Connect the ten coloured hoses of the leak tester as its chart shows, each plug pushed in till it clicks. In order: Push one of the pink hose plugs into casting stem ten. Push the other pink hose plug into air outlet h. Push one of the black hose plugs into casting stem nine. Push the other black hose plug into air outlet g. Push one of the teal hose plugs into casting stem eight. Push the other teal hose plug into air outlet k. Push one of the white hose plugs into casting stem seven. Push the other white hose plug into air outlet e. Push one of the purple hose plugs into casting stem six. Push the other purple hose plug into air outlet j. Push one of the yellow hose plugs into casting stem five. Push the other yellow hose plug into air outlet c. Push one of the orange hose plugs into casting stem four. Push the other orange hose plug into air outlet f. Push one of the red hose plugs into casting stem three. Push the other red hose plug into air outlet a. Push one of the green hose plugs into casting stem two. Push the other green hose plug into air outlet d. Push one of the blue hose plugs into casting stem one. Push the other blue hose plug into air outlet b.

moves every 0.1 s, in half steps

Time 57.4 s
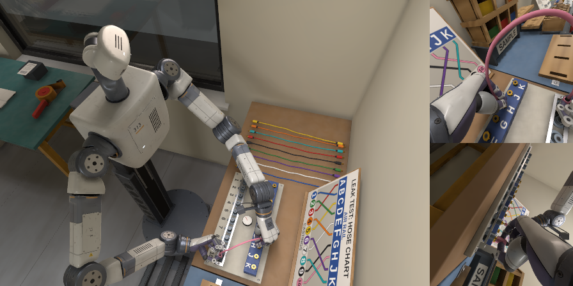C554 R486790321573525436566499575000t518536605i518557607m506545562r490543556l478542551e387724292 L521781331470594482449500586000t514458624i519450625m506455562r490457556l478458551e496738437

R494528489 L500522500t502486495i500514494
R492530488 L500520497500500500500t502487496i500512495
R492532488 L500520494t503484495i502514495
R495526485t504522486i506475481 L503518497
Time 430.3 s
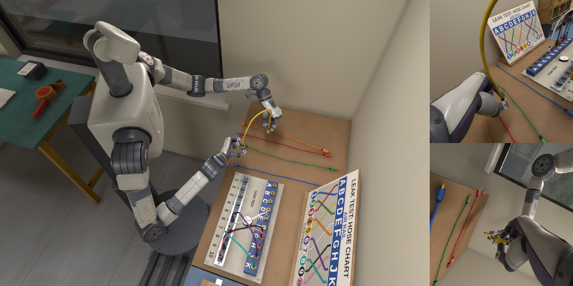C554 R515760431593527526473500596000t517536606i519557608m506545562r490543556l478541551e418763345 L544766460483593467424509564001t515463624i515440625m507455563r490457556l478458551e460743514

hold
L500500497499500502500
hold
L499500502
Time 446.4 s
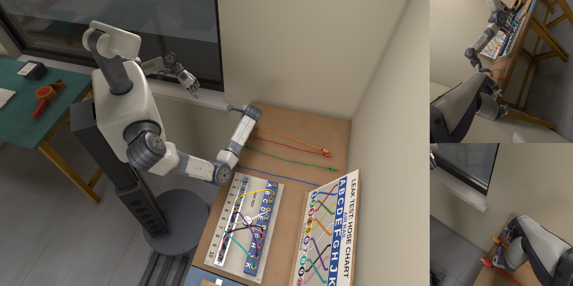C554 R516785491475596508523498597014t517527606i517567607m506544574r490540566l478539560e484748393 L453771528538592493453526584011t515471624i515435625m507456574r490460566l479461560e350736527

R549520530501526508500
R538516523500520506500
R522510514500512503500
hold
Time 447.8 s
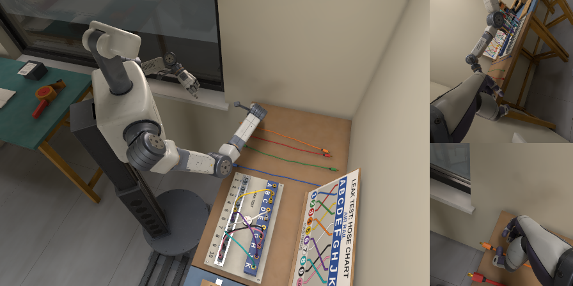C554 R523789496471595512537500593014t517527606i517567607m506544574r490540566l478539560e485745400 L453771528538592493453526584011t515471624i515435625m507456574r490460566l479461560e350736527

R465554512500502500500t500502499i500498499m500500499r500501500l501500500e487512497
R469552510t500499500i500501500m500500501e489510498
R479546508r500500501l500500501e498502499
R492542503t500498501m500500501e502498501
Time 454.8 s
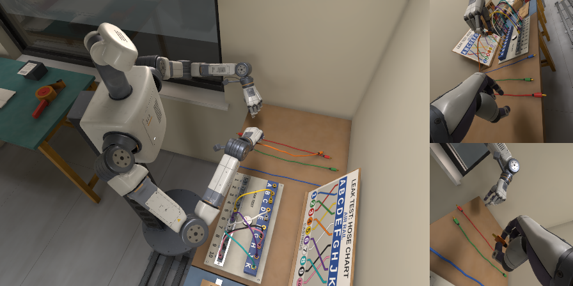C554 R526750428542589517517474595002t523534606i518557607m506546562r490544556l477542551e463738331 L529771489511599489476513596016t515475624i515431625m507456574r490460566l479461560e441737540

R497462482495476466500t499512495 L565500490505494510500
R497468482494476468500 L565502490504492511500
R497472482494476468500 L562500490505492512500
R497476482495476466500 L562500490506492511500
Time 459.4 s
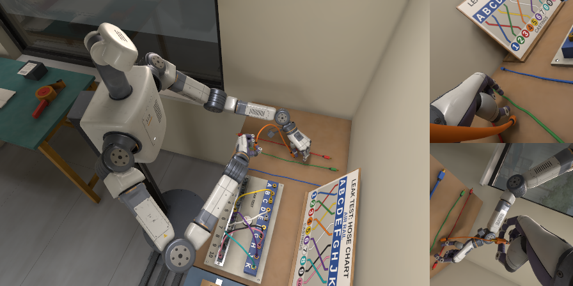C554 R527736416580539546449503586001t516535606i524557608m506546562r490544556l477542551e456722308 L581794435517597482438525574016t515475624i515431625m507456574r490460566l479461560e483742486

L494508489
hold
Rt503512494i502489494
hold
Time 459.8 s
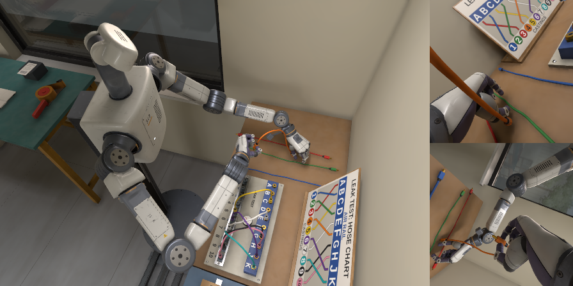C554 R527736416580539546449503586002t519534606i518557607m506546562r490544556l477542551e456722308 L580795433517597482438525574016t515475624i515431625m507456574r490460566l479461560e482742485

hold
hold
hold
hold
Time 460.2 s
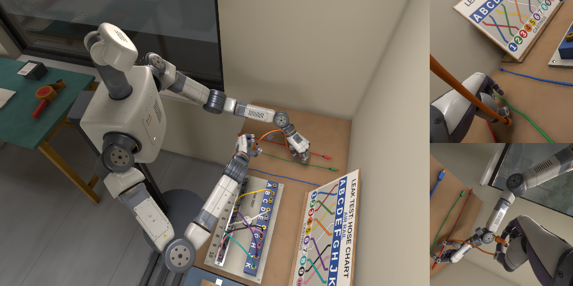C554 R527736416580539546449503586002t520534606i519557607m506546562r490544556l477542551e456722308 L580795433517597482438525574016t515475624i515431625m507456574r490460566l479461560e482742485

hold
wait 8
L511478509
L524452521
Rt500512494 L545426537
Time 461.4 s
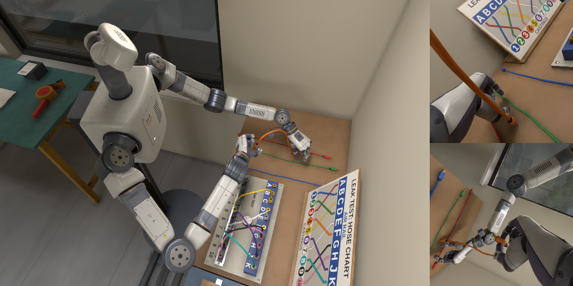C554 R527736416580539546449503586002t520534606i519557607m506546562r490544556l477542551e456722308 L582791435517597482438525574016t515475624i515431625m507456574r490460566l479461560e484741486

L553424549
L547426565496498510500
L523442576493496520500
L494458580489494530500
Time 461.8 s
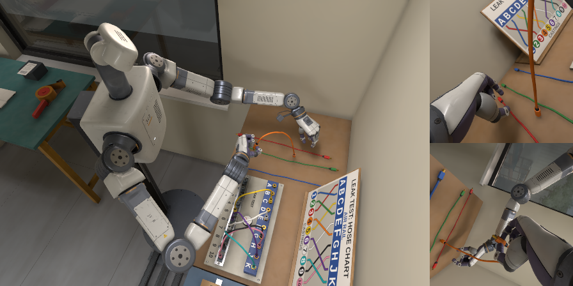C554 R527736416580539546449503586002t519534606i519557607m506546562r490544556l477542551e456722308 L590777447511597480436523573016t515475624i515431625m507456574r490460566l479461560e491731490

L469476574485494535500
L460486566485492535500
L463488560487492533500
L468490549490494529500
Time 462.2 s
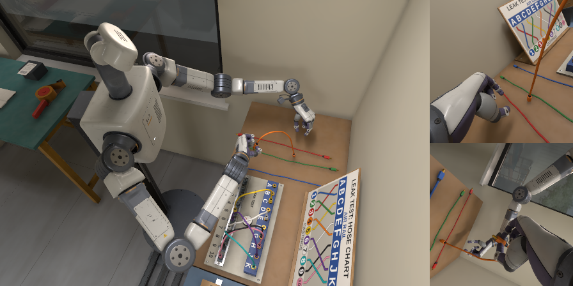C554 R527736416580539546449503586002t519534606i519557607m506546562r490544556l477542551e456722308 L583773460491595471428514568016t515475624i515431625m507456574r490460566l479461560e491729497

L476494540492496525500
L484496524
hold
hold
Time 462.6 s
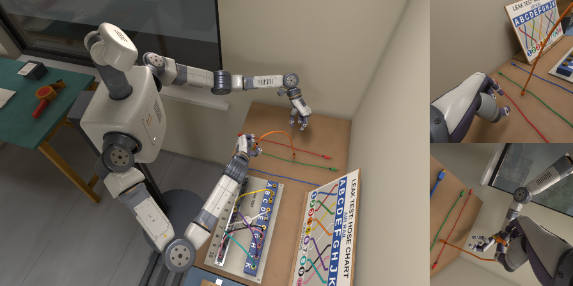C554 R527736416580539546449503586002t519534606i519557607m506546562r490544556l477542551e456722308 L579772465482592467425509566016t515475624i515431625m507456574r490460566l479461560e491728500

hold
L500516482507496492500
L498530463515492483500
L494542447520490477500e460550502
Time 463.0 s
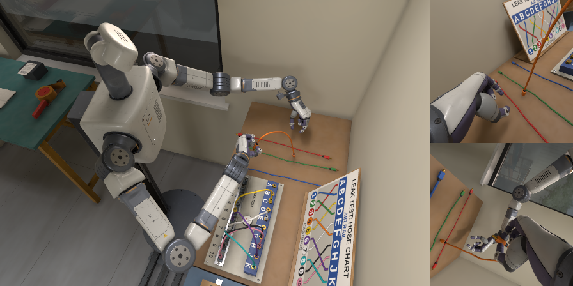C554 R527736416580539546449503586002t519534606i519557607m506546562r490544556l477542551e456722308 L579775462486595471424509565016t515475624i515431625m507456574r490460566l479461560e488731500

L495542442521490476500e463546497
L494552444517492480500e471540488
L491558447510494485500e477536477
L490560454
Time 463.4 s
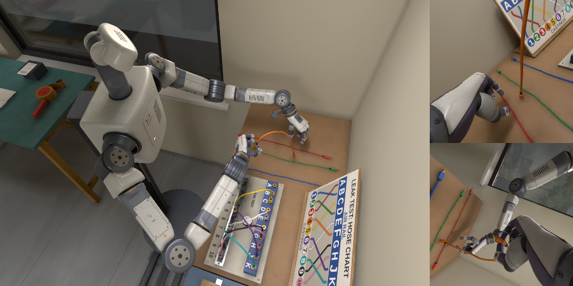C554 R527736416580539546449503586002t519534606i519557607m506546562r490544556l477542551e456722308 L578785452501598481422512562016t515475624i515431625m507456574r490460566l479461560e482739498

L491554462
L489542467
L487530467
L488520471
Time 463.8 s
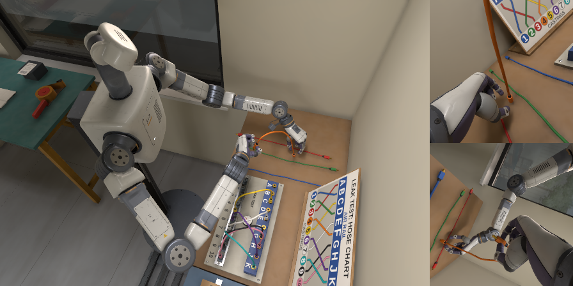C554 R527736416580539546449503586002t519534606i519557607m506546562r490544556l477542551e456722308 L576793444502598482422513561016t515475624i515431625m507456574r490460566l479461560e481742493

L490512478
L495506488
R500500500
hold
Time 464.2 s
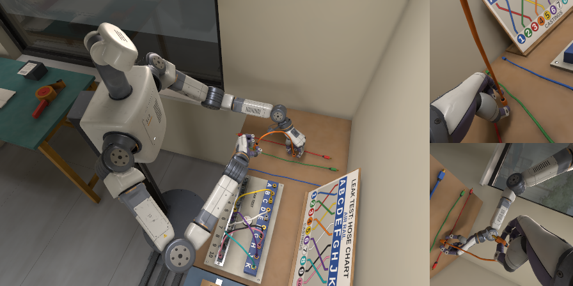C554 R527736416580539546449503586002t519534606i519557607m506546562r490544556l477542551e456722308 L575795441502598482422513561016t515475624i515431625m507456574r490460566l479461560e480743492

hold
L500500500503500500500t500495500i500504500
L500498500
Lt500495500i500504500
L500498500501500498500t500496500i500504500
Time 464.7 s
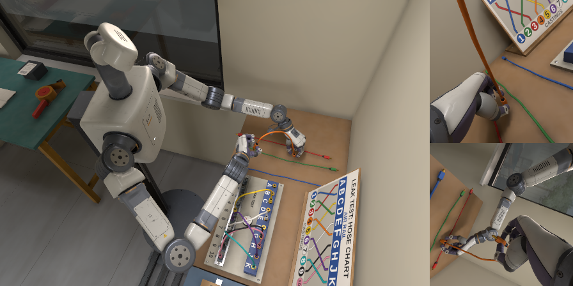C554 R527736416580539546449503586002t519534606i519557607m506546562r490544556l477542551e456722308 L575795441502599483422512562010t515471624i515434625m507456574r490460566l479461560e480743492

Lt500496500i500504500
Lt499496500i500505500
Lt499496500i500505500
Lt500496500i501505500
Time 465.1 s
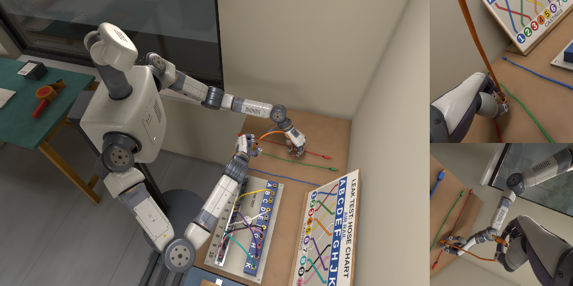C554 R527736416580539546449503586002t519534606i519557607m506546562r490544556l477542551e456722308 L575795441503599484422512562004t515467625i515439626m507456574r490460566l479461560e480743492

Lt501497499i501504499
Lt502489496i502511496m500500498r500499498l500499498
Lt502482493i502517493m500500497r500500497l501500497
Lt502481493i503518493m500500497l501499497
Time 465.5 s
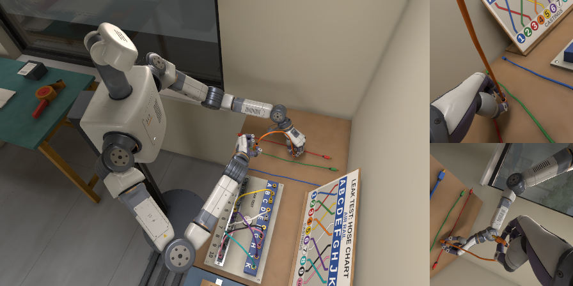C554 R527736416580539546449503586002t519534606i519557607m506546562r490544556l477542551e456722308 L575795441503599484422512562001t515465624i516441625m507456573r490460564l479461558e480743492

Lt502481493i503518493m500500497r500500497l501499497
Lm500500497r500500497
Lt503481493m500500497l500500498
Lm500500497r500500497l500500498
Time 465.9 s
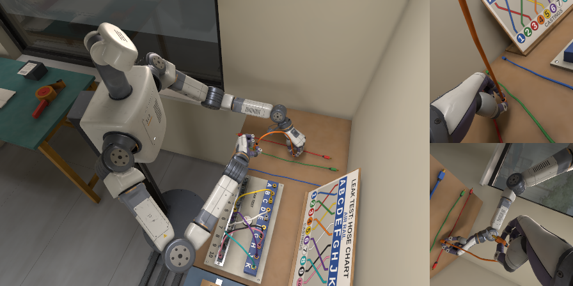C554 R527736416580539546449503586002t519534606i519557607m506546562r490544556l477542551e456722308 L575795441503599484422512562001t514465624i516441625m507456569r490460560l479460555e480743492

R498504506 L500492500
R490512523501498498500 L500470500t504481493m500500497r500499497l500499498
R482524548503498497500t500512493 L499442504
R472536571504498495500 L494412510497498503500
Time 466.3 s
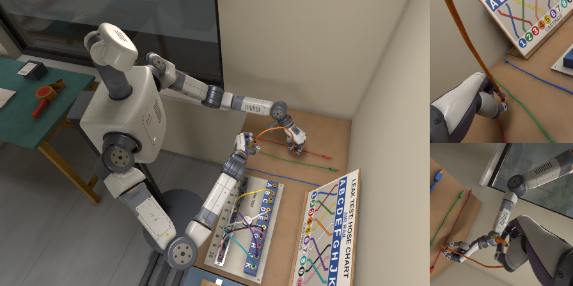C554 R525738420580538547449503586002t518534606i519557607m506546562r490544556l477542551e457725310 L575789441503599484422512562001t514465624i516441625m507456566r490459558l479459552e480743494

R465546592505498494500 L486390519496498505500m500500497r499499499l500499499
R460552603505498494500 L478374528492498506500
R456556610505498494500 L471370539491498508500
R457554606505498494500i502488493 L461384551487496512500m500499499r500499499l500500499
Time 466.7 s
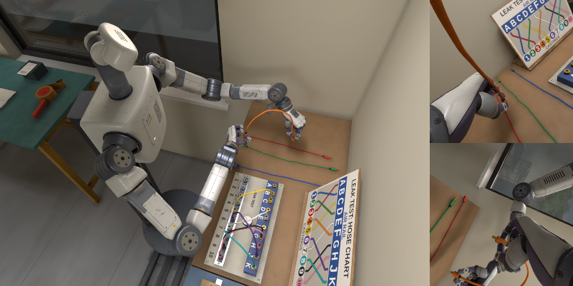C554 R517749442581533549447502585002t517535605i519557608m506546562r490544556l477542551e458738323 L570763447499598479420512559001t515465624i516441625m507455563r490458557l478458552e479740503

R461550599505498494500t502515492i503485491l501500500 L451406561485496517500
R466544587505498494500t502517490i502483488e472562580 L444438570484496518500
R468540579504498495500t503515492i499485490 L444460570483496517500
R474534565503500497500t504510495i501488493 L449476564484496515500
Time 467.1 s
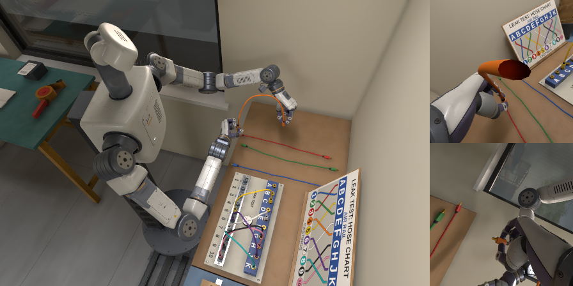C554 R510758459581528551446501584001t516535605i519557608m506546562r490544556l478542551e453750339 L559752460490594468417510555001t515465624i516441625m507455562r490458556l478458551e474739514

R480524549503500497500t504511495 L462482549487496512500
R489514528 L479490527
R495506509t502511495
hold
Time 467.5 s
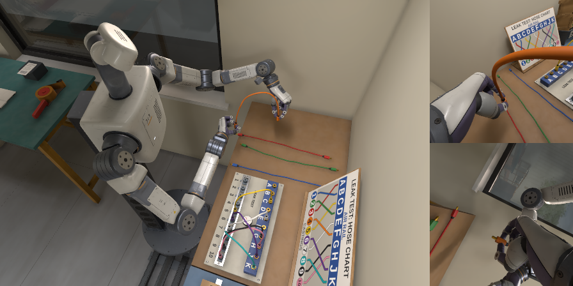C554 R508760464581527551446501584002t518535605i519557608m506546562r490544556l478542551e450754346 L555750465487592464416509554001t515465624i516441625m507455562r490458556l478458551e470739519

hold
L500500500
hold
hold
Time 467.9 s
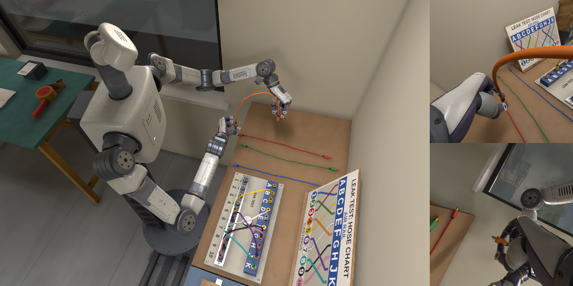C554 R508760464581527551446501584002t517535605i519557608m506546562r490544556l478542551e450754346 L555750465487592464416509554001t515465624i516441625m507455562r490458556l478458551e470739519

L499502502
hold
hold
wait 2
B500500498
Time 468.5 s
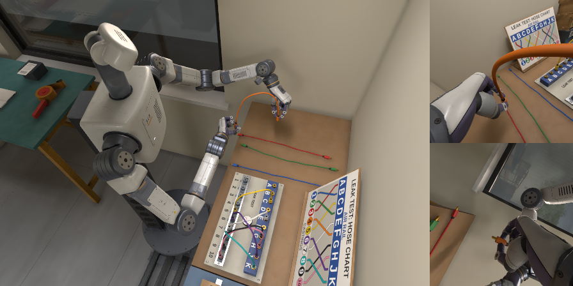C554 R508760464581527551446501584002t517535605i519557608m506546562r490544556l478542551e450754345 L555750465487592464416509554001t515465624i516441625m507455562r490458556l478458551e470739519

B500500490
B500500478
B500500465
Lt505481493r500499500 B500500453
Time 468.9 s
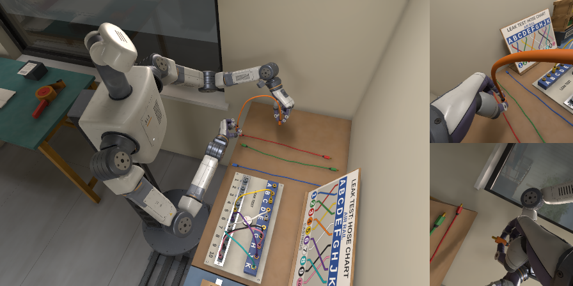C554 R510760458584527547451501587002t517535605i519557608m506546562r490544556l478542551e446754343 L557750456485592465419509559001t515465624i516441625m507455562r490458556l478458551e475739515

B500500443
B500500435
B500500428
B500500423
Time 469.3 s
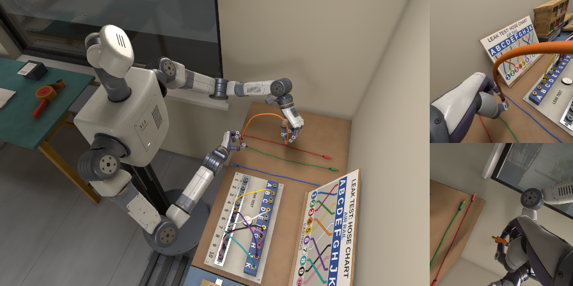C554 R515760437591527531468501595002t517535605i519557608m506546562r490544556l478542551e431753335 L560750427479592468431509572001t516465624i516441625m507455562r490457556l478458551e490739500

L500498500 B500500419
B500500417
B500500419
B500500421
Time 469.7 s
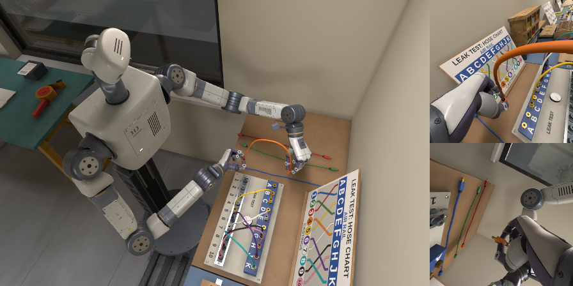C554 R515760410596527509491500600002t517535605i519557608m506546562r490544556l478542551e409753330 L557750389472592474450509586001t516465624i516441625m507455562r490457556l478458551e506739476

B500500426
B500500432
B500500439
B500500449
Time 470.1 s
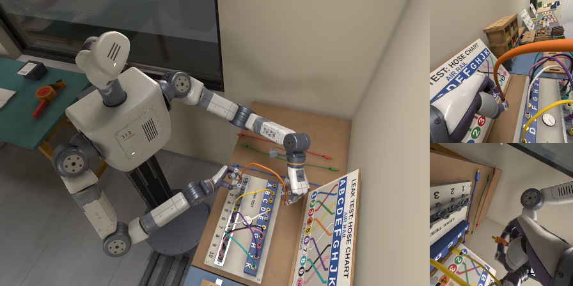C554 R510760387596527490510500599002t517535605i519557608m506546562r490544556l478542551e390753330 L547750358467592480468509594001t516465624i516441625m507455562r490457556l478458551e514739454

B500500460
B500500472
B500500484
hold
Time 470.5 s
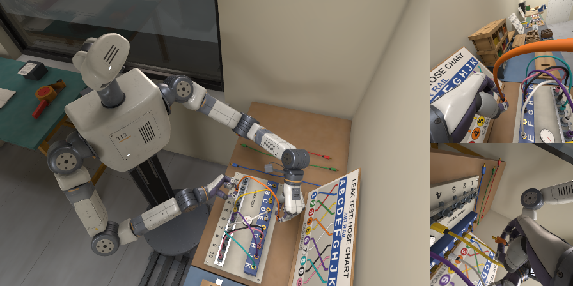C554 R506760377594527481519500598002t517535605i519557608m506546562r490544556l478542551e382753331 L540750345466592483477509597001t516465624i516441625m507455562r490457556l478458551e516739443

hold
hold
hold
hold
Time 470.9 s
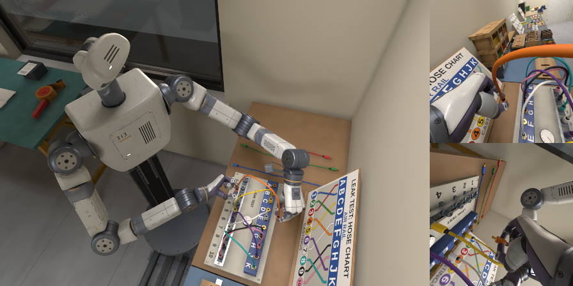C554 R506760378594527481519501598002t517535605i519557608m506546562r490544556l478542551e382754331 L540750346466592483477509597001t516465624i516441625m507455562r490457556l478458551e516739443

hold
R500510503500510500500 L498508499500516500500
R500520506500520500500 L497516500500532500500
R499530507500528500500t502512495i503486491 L496522502500544500500
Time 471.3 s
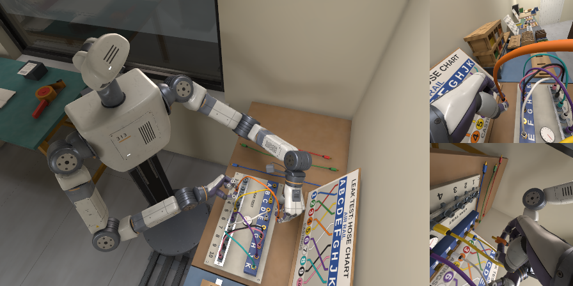C554 R506762378593527476525500597002t517535605i519557608m506546562r490544556l478542551e380758338 L540751345464592486486509599001t516465624i516441625m507455562r490457556l478458551e517738442

R499532507500532500500t503515493i504484489 L496522502500548500500t502481493
R499532507500534500500t503518491i504482487 L494524500500552500500
R500532506502532501500t504520488i505480484 L494524498500552500500
R499530504500530500500t504523486i506478482 L494524498500550500500
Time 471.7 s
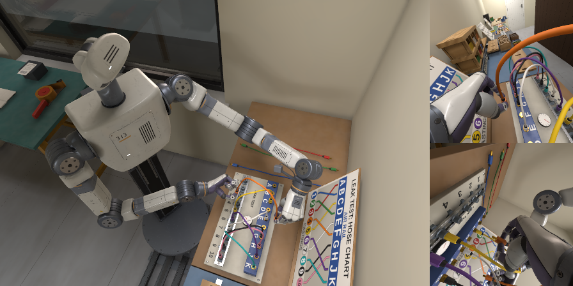C554 R506768378586527457545500589002t518535605i519557607m506546562r490544556l478542551e375766363 L539756346462592499520509598001t515465624i516441625m507455562r490457556l478458551e519734433

R499528504500528500500t504525484i506477481 L494524498502548501500
R499526504500526500500e492500597 L493524499503546500500
R500522503500524500500t504523486i506478483e498496578 L493522502501542498500
R500528503500520500500t503519490i504481486m500500499r500500499l500501499e501494562 L482528505500534500500
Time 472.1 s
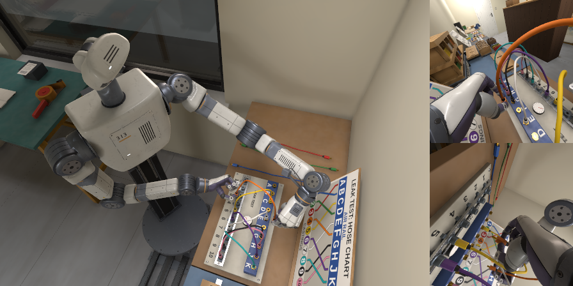C554 R505773378577527442560500580001t518535605i519557607m506546562r490544556l478542551e373766382 L537761347463592512549509587001t515465624i516441625m507455562r490457556l478458551e521729423

R503532503500516500500t503515493i504484490m500500498r500501498e502494552 L471536509500526500500
R503538503500510500500t502510496i503488493e503496527 L463548512500516500500
R504536501m499500500e503500505 L465552512
R503534500500502500500m500500501r500499500l501500501e502500494 L476554509
